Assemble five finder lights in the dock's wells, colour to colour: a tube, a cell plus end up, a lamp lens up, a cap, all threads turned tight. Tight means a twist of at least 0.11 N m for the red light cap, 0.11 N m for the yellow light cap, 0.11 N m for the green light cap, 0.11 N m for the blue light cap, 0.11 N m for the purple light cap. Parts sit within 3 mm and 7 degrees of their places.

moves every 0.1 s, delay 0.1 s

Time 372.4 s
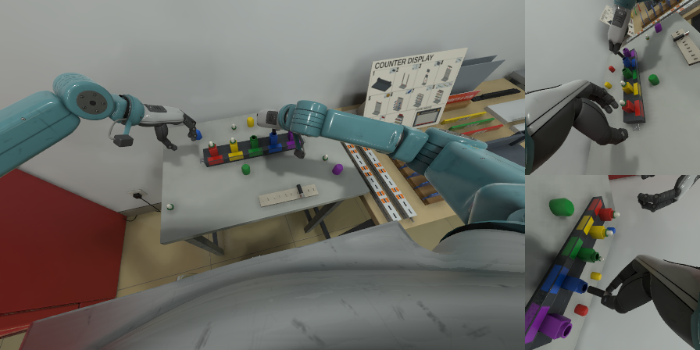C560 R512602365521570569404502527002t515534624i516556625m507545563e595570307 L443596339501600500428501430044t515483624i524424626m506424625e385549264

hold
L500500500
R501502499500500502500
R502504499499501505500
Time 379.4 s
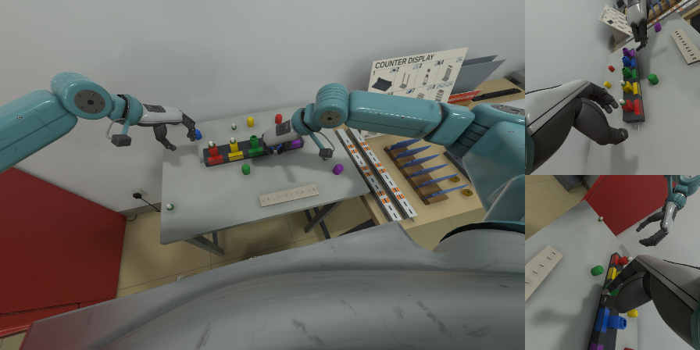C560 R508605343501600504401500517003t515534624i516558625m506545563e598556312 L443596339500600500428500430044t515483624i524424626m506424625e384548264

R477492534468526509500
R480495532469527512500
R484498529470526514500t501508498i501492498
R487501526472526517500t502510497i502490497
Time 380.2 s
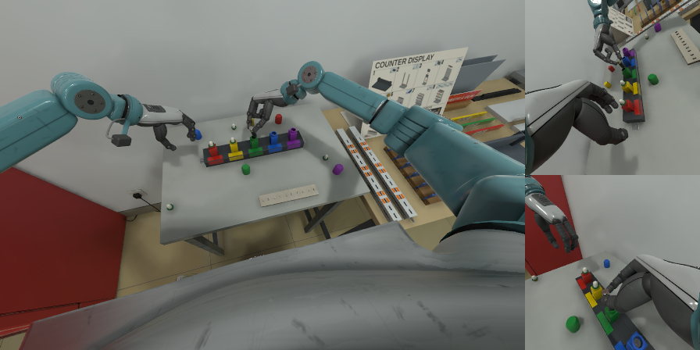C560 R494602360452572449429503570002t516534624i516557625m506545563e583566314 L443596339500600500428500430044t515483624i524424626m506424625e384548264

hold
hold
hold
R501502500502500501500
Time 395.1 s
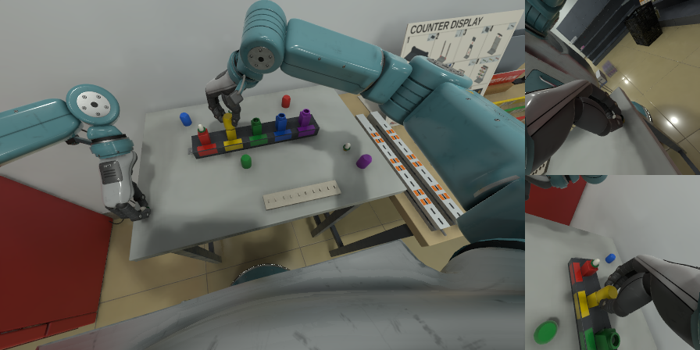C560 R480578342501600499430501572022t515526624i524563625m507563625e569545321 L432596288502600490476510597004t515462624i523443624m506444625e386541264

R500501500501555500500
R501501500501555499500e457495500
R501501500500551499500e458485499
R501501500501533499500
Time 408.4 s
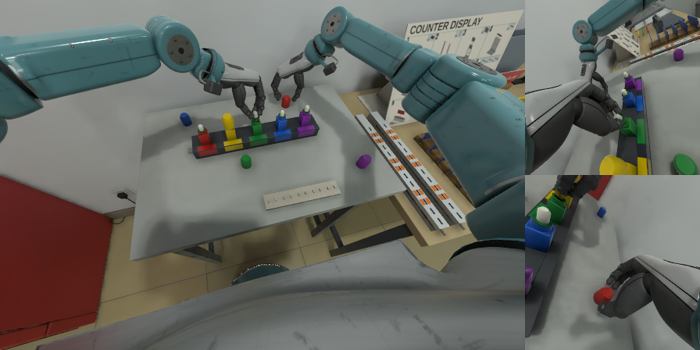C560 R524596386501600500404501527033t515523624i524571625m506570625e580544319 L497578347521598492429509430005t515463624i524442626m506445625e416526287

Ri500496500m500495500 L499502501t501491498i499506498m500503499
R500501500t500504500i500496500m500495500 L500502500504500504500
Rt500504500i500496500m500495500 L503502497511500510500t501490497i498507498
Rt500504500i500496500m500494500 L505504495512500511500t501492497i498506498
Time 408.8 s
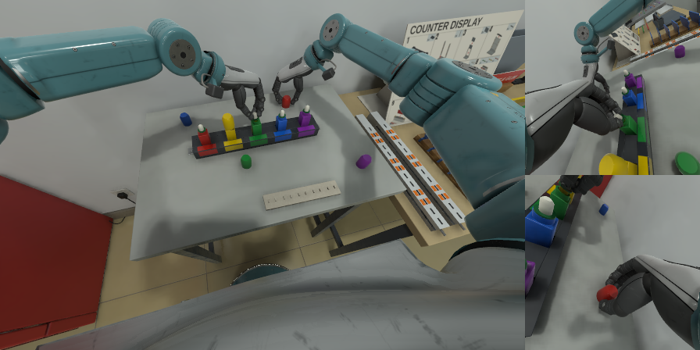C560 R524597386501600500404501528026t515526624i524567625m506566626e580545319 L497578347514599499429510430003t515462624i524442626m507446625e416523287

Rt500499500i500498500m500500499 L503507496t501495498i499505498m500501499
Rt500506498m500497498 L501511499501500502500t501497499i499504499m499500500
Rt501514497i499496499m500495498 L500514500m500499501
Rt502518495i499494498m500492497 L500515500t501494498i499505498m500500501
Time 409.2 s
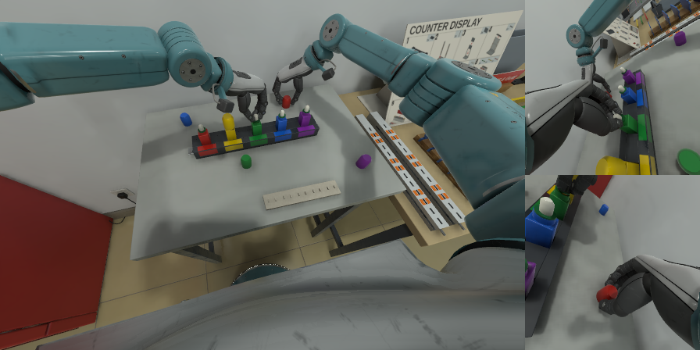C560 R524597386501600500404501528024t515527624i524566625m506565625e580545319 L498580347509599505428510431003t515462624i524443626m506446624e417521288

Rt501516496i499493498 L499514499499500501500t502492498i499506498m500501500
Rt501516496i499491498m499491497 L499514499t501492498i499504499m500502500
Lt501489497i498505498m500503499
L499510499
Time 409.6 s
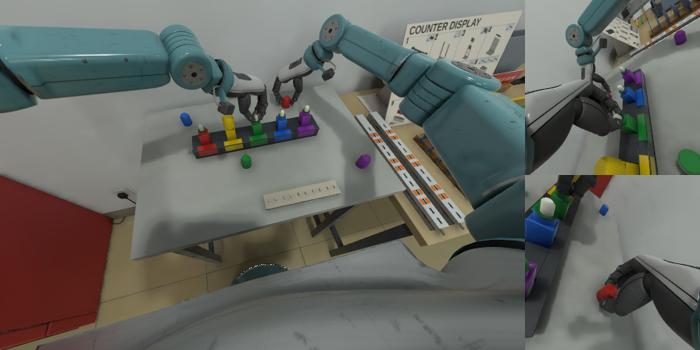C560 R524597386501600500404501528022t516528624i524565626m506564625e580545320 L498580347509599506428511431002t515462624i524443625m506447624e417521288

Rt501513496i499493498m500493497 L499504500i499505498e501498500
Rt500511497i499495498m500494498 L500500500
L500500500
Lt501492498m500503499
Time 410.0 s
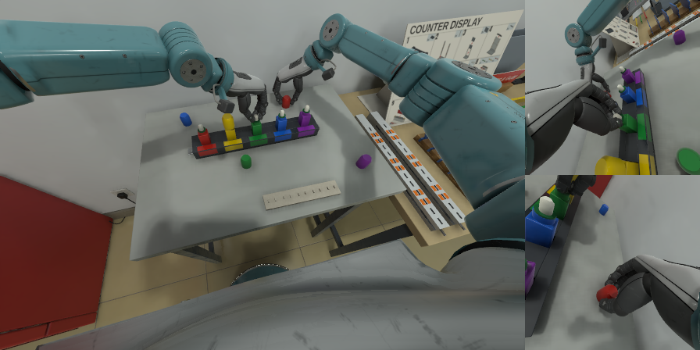C560 R524597386501600500404501528023t515527624i524565625m506564625e580545319 L498580346508600505428509431002t515461624i524442625m506446624e418520288

Lt501494498i499505499m500502499
Lt501495498i499504499
R501499500 Lt501496499i499503499m500501500
R506490498 L500501500500501500500t500499500i500501500
R514479496 Lt499500500i500499500m500499500
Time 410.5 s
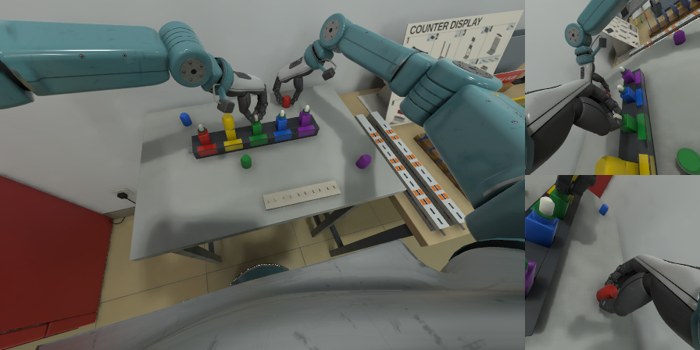C560 R525595385501600500404501528023t515527624i524565625m506564625e582544319 L498580346509600505428509431003t515462624i525441626m506446625e418520287

R530472491 L500501500500501500500t500501500
R543470487e541485487 Lt500502500i500498500m500498500
R551470484t500512497 L500500500t500503500i500498500m500497500
R552471484t500514496i499493498m500493497 L500497500t500507500i500494499m500492500
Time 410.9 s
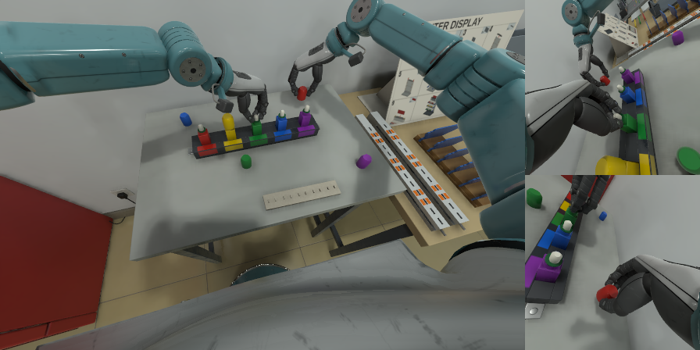C560 R541583380501600501404501528023t515527624i524565625m506564625e597539314 L498580346509600504427509432007t515464624i525439626m506445624e417520287

R552472484t501516496m500492497 L502489500500499500500t500512500i499491499m500485501
R553473483i499492498 L507481501t500509500i499493500m500489501
R554474483 L522480505501499500500i499497500m500495501
R552475484 L538484509e536491510
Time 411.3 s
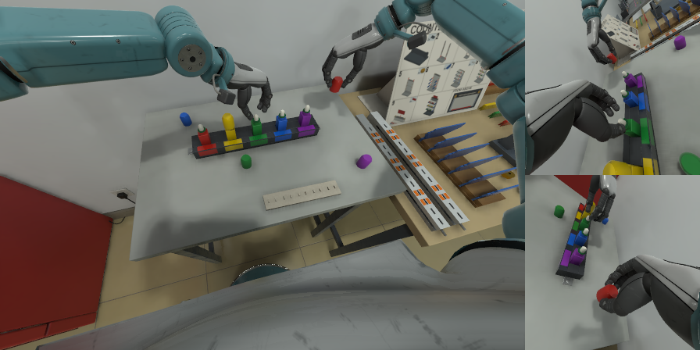C560 R566570373501600501404500528022t515528624i524565625m506564625e611535304 L504573348509599505428510431028t515474624i524432625m506432625e421517288

R544480487 L549490512501500501500
R534485490 L552495512
R518492494t500511497i499495499m500494498 L552500512502500500500e550521510
R506497498 L549503512502500500500e548530506
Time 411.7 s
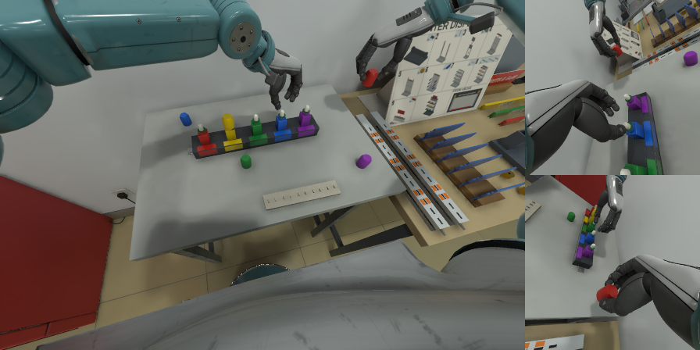C560 R577564369500600500404500528022t515527624i524565625m506564625e617533299 L523571352508600506428510431028t515475624i524432625m506432625e441520293

L537508509e540527503
L524510506e528516500
L511507503e514508500
L504503501501500500500
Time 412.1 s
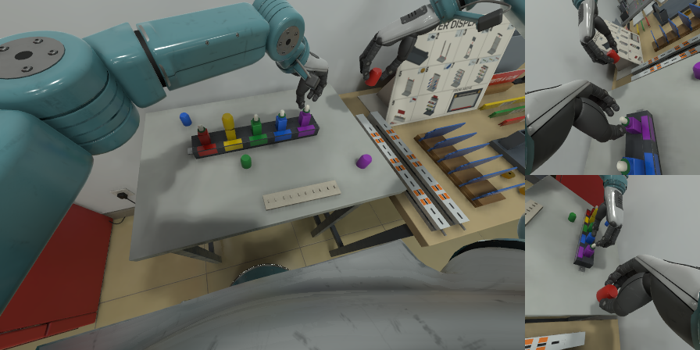C560 R578564369501600500404501528023t515527624i524565625m506564625e617533299 L534574355507599507428510431028t515475624i524432625m506432625e454527293

hold
R500500500500500501500
hold
hold
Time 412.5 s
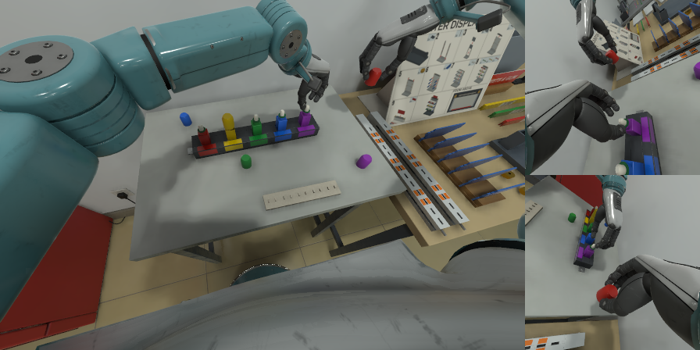C560 R577564369500600500404500527023t515527624i524565625m506564625e617533299 L534574355507599507428510431028t515475624i524432625m506432625e454527293

L499506501500499500500t500495500i500504500m500505500
L499512501
L499514501i500504500m500505500
L500511501t500496500i500504500m500505500
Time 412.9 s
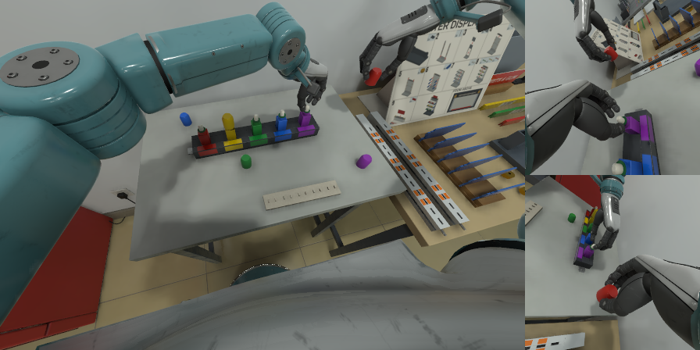C560 R578564369500600500404500528023t515527624i524565625m506564625e617533299 L534578355507599507428510431019t515470624i524436625m506437625e454530293

Li500504500m500505500
L500502500t500497500i500504500m500505500
Lt500496500i500504500m500504500
Lt500496500i500504500
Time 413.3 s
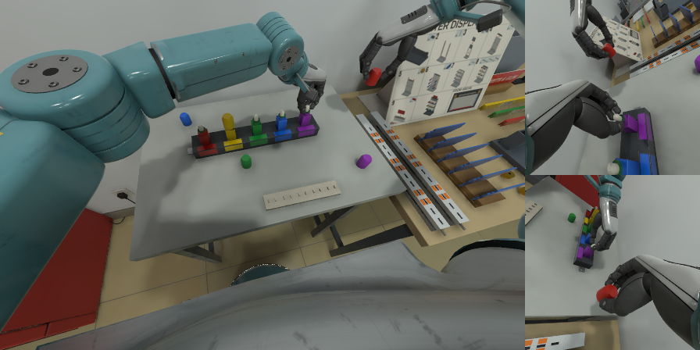C560 R578564369500600500404500528023t515527624i524565625m506564625e617533299 L534579355507599507428510431010t515467624i524440625m506443626e454530293

Lt500496500
Lt501496498m500503498
Lt501490496i499504498m500506497
Lt501486495i499506497m500508496
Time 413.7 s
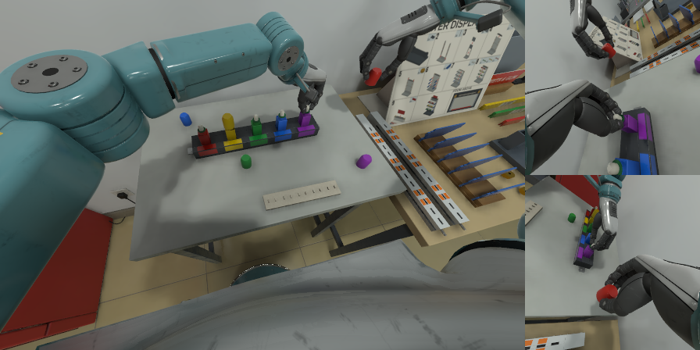C560 R578564369500600500404500528023t515527624i524565625m506564625e617533299 L534579355507599507428510431004t515463623i524442625m506445625e454530293

L500502500
L500503500i499507498
L500505500
L500507500m499507497
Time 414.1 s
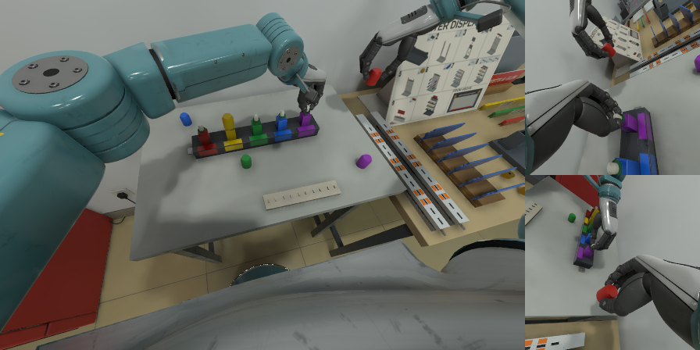C560 R578564369500600500404500528023t515527624i524565625m506564625e617533299 L534579355507599508429511431003t516461623i524442625m507445624e454531293

L500510500i498508497e499510499
L500513500500500500500e499514500
L500515500
L500516500t501488496i498507498
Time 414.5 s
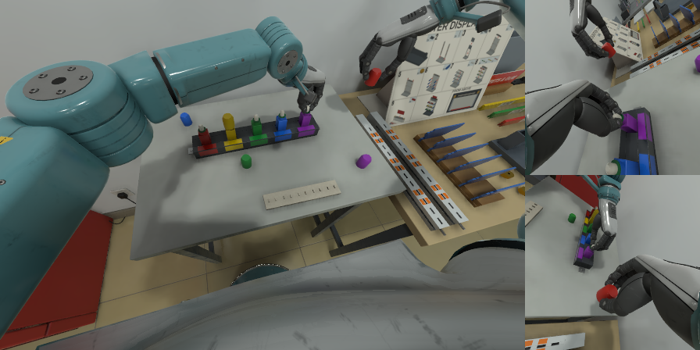C560 R578564369500600500404500528023t515527624i524565625m506564625e617533299 L534580356508599509429512431002t515461623i524443625m506447624e454533294

hold
hold
hold
L500515500
L500508500
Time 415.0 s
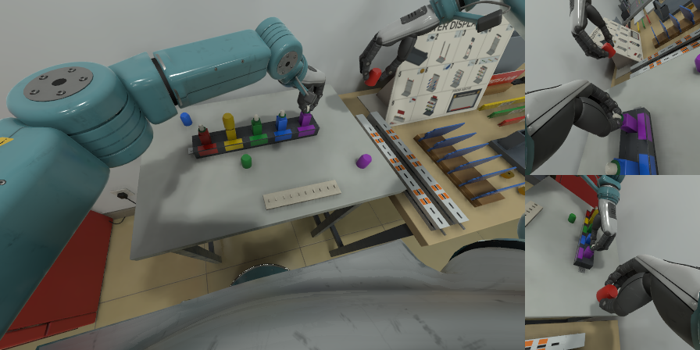C560 R578564369500600500404500528023t515527624i524565625m506564625e617533299 L534580356508599509429512431002t515461623i524442625m506447624e454533294

L500501500
L500499500
hold
hold
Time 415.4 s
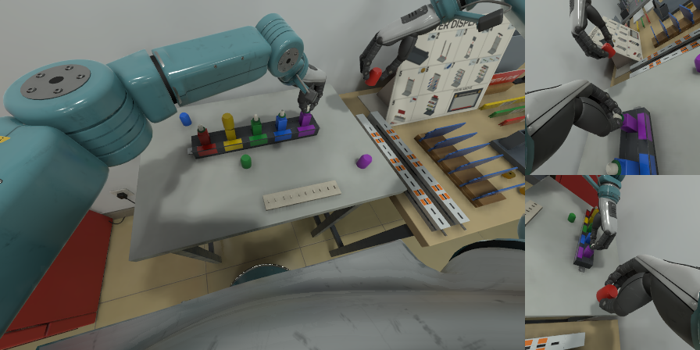C560 R578564369500600500404500528023t515527624i524565625m506564625e617533299 L534579355507599508429511431002t515462623i524442625m506447624e454533293

hold
Lt501493498i499505499m500503499
Lt500496499i500502499m500502499
L500500500500501500500t500499500i500500499m500501500
Lt500500499i500499500m500499500
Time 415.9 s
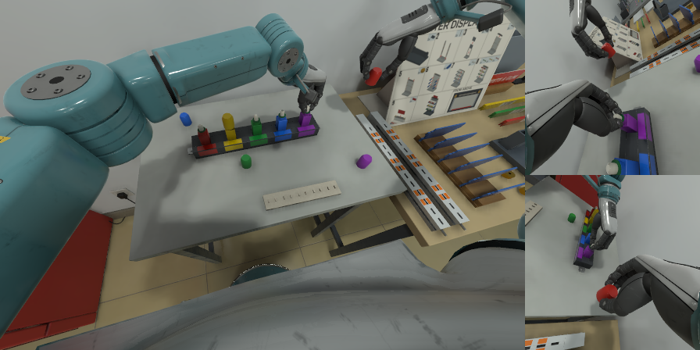C560 R578564369500600500404500528023t515527624i524565625m506564625e617533299 L534579355507599508428511431004t515463624i524441625m506446624e454533293

Lt500501500i500498500m500498500
L500500500t500502499i500498500m500497499
L500499500t500503500i500497500m500497500
R495496499500497500500 L498492500t500509501i500491500m500487501
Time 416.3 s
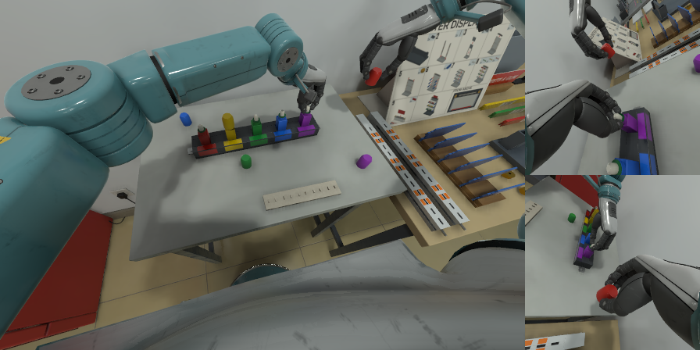C560 R578564369500600500404500528023t515527624i524565625m506564625e617533299 L534579355507599508428511432009t515465623i524439625m506443624e454533293

R488489497500492500500e493493508 L496481500500499500500t500515501i499487500m500483501
R474485493500487500500e489492511 L482478502499499501500t500517501i499486500m500482501
R457486488500484500500e485494515 L462483504i500491500m500489500
R445491485500482499500e482498516 L445492505498500501500
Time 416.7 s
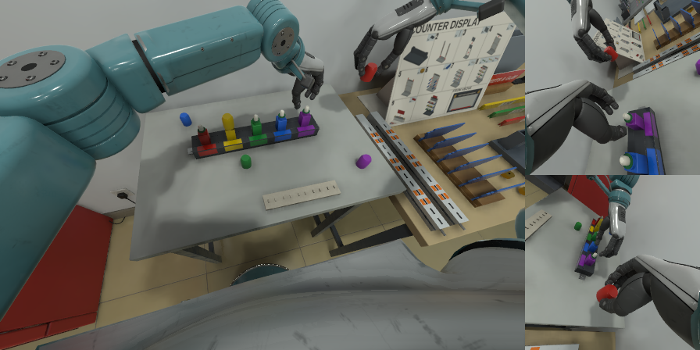C560 R564559365500600500400500508023t515527624i524565625m506564625e613531303 L523572356506600507429510431045t515483624i524423625m506423625e447529294

R441494484500483499500e479499518 L439499506498500501500
R441496484500484500500e476499519 L440503505498500502500
R442499484499484501500e473500519 L440506505
R442501484499484501500e470501519 L440508505499500501500
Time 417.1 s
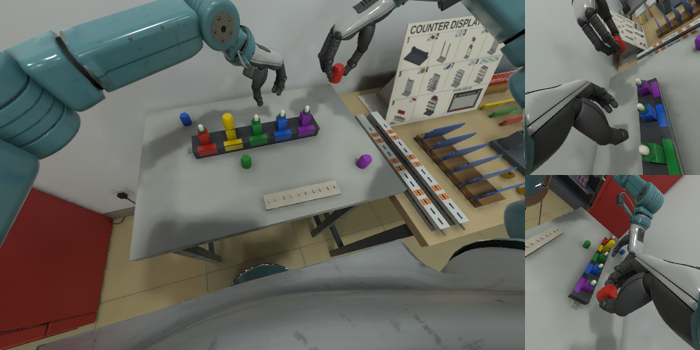C560 R539557359500600500401500484023t515527624i524565625m506564625e603530310 L497573359505600505428507431046t515484624i524422625m506422625e427530291

R441502484500485500500e468500518 L439510506498500501500
R441503484500486500500 L440511506498500502500
R442504484500485500500 L441512505
R442505484500485500500i499494498 L441513505499500501500
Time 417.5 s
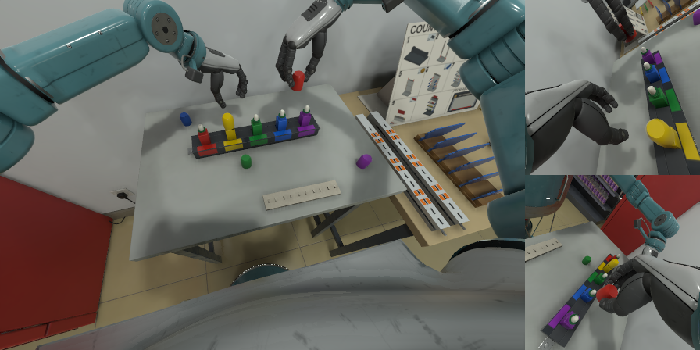C560 R518558353501600500406501466023t515527624i524565625m506564625e588530318 L475577360503600504428505431046t515484624i524422625m506422625e412534286

R442506484500485500500 L441514505498500501500e477507487
R442507484500485501500 L441515506498500502500e482506489
R442508484500485501500t501512497 L442516506e485508490
R442509484500485500500t501514496i498493498 L449517505499500502500e490509492
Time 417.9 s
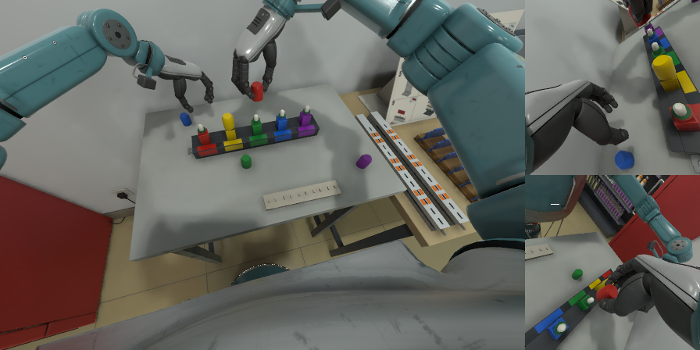C560 R493561346501600500416501446023t515527624i524565625m506564625e567531323 L451583363501600502428502431046t515484624i524422625m506422625e404537281

R442511485500485500500t501516496i498492498m500493497 L461516503e494507496
R444514485500484501500m500492497 L477512502499501501500
R446517485501483501500 L491506501
R456517487501484500500e437493479
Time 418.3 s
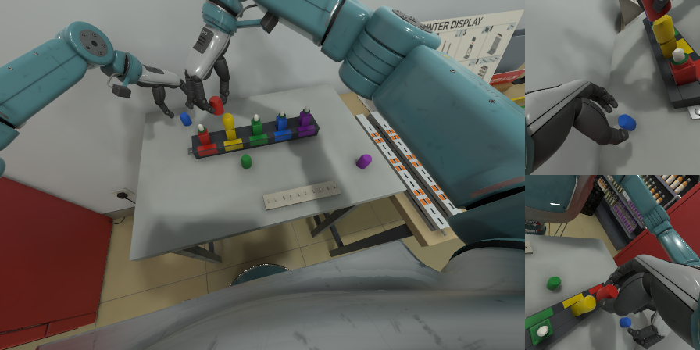C560 R470567340501600500431500428022t515527624i523565625m506564625e539531319 L439588364500600500427500431046t515484624i524422625m506422625e403540280

R472516492501487500500e451493480
R487512497501492500500e470497486 L500500500
R495507500
R499501501500499500500
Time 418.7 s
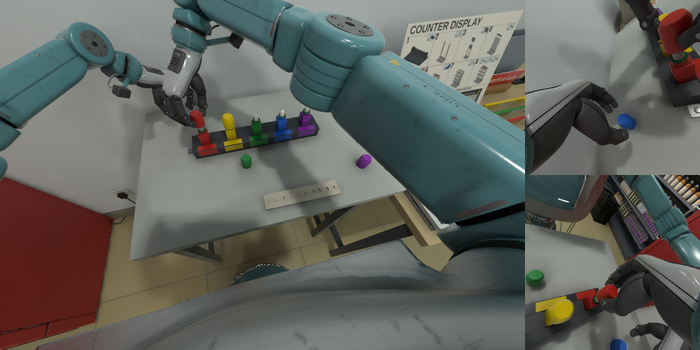C560 R462572337501600500441501419022t515527624i523565625m507564625e525529313 L439588364500600500427500431046t515484624i524422625m506422625e403540280

hold
hold
R500503500t501519494i499490497m500491497 L501510500500499500500t500495500i500503500m500502500
R501507500t502522493i499488496m499489496 L502519500t500493500i500505500m500505500
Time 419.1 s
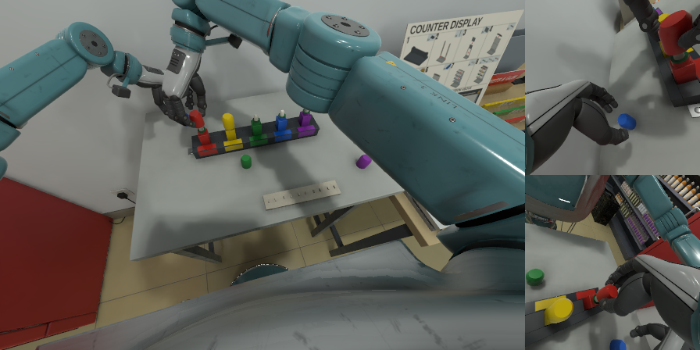C560 R462573337501600500442501419022t515528624i524565625m507564625e524529313 L439591364500600500428500431043t515482624i524424625m506423625e403540280

R501509501t502523493 L502521500i500505500
R501509501t501520494i498490497m499491496 L501515500t500495500i500505500m500505500
R500508500t501516496i498492498m500493497 L500509499t500496500i500505500m500505500
R500507500 Lt500496500i500505500m500505500
